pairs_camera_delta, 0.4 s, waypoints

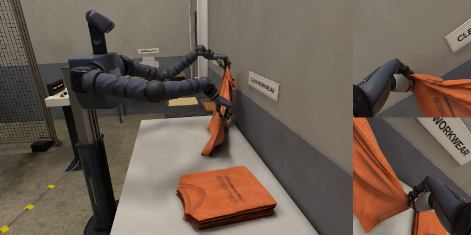R 254 2 1179, 6 93 36, 100 -6 1, 1, tips 15 34 125, 22 50 126, 5 51 126, -12 47 122, -28 49 109. L 341 -328 1503, 46 83 33, -89 43 14, 0, tips 16 -49 122, 19 -62 127, 3 -56 125, -13 -52 122, -27 -53 109. Base. Camera 1499, -5 -93 -36

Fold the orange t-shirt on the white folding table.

R: position x=-26 y=-29 z=-34 rotation rx=-0.1 ry=+1.1 rz=+0.5 grip=-1 thumb thumb_x=+4 thumb_y=+33 thumb_z=-15 index index_x=-4 index_y=-17 index_z=-8 middle middle_x=+0 middle_y=-11 middle_z=-5 ring ring_x=+0 ring_y=+0 ring_z=+0 little little_x=+0 little_y=+1 little_z=+0 | L: position x=-34 y=-19 z=-15 rotation rx=+0.5 ry=+1.5 rz=+0.7 thumb thumb_x=+3 thumb_y=-21 thumb_z=-11 index index_x=+1 index_y=+21 index_z=-8 middle middle_x=+1 middle_y=+7 middle_z=-4 ring ring_x=+0 ring_y=+0 ring_z=+0 little little_x=+0 little_y=-1 little_z=+0
